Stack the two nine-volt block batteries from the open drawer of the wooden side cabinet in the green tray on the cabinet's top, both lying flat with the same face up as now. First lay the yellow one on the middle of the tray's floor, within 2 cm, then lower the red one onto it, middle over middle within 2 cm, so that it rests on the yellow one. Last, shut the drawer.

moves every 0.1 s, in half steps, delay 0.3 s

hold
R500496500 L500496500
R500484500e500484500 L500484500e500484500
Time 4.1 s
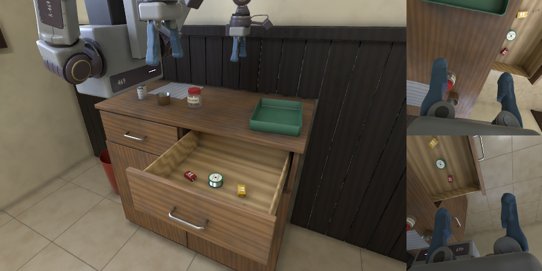C528 R481519372500600500454500411072e426468393 L530534455500600500454500411072e493472503

R500474500e499474498 L500474500e500474500
R500474500e498472496 L500474500e503472501
hold
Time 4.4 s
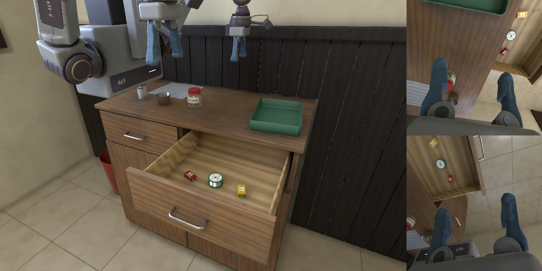C528 R481519372500600500454500411072e426468393 L530534455500600500454500411072e493472502

hold
hold
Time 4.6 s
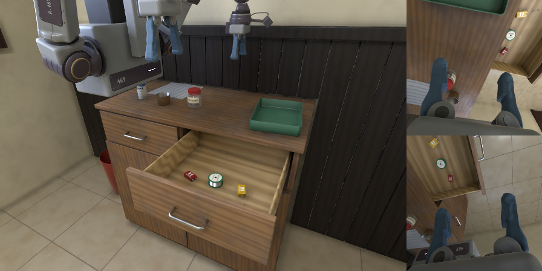C528 R481517372500600500454500411072e426466393 L530532455500600500454500411072e493470502

L500500500
hold
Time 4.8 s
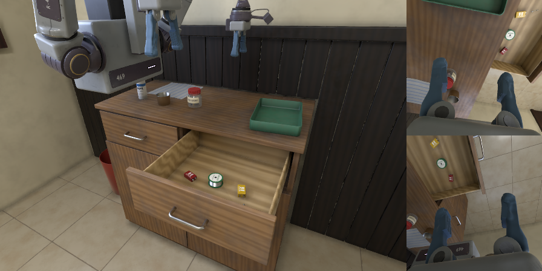C528 R481515372500600500454500411072e426464393 L530530455500600500454500411072e493468503

hold
B502499497
B508496486
